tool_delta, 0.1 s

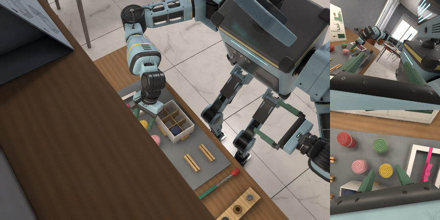R -51 1163 678, -19 94 -27, -83 0 56, 58. L 365 922 564, -70 7 71, 65 -34 68, 110. Camera 1232, 3 84 54, 100 -3 0

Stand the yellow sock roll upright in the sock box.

R498500508500500500500 L500500500
